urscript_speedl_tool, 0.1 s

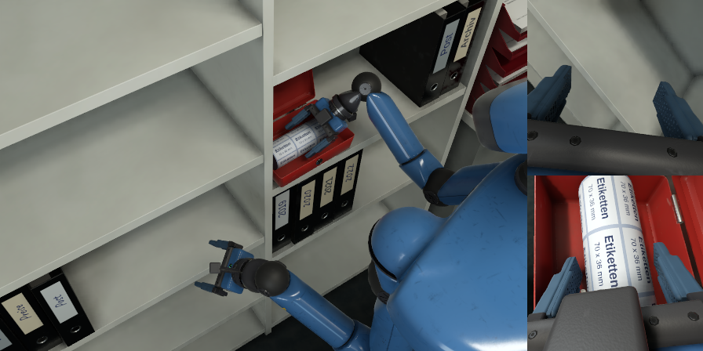R 90 1271 1090, -73 63 -25, -55 -34 76, 84. L -141 1334 748, -68 56 47, 31 -36 88, 94. Camera 2214, -1 79 61, 100 1 0

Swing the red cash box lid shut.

speedl(in_tool([0.039, -0.002, -0.046, 0.00, 0.00, 0.00]), a=5) # right
rq_move(26) # right
speedl(in_tool([0.000, 0.000, 0.000, 0.00, 0.00, 0.00]), a=5) # left
rq_move(0) # left
